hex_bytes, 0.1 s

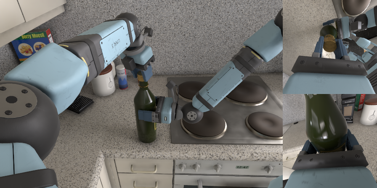R -19 461 585, -97 0 25, 25 0 97, 77. L -17 316 583, 19 96 22, 77 -1 -63, 34. Camera 613, -4 56 83, 100 7 0

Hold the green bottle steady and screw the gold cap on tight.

8008008008008008004AA7F57FE8138047E7801BCE
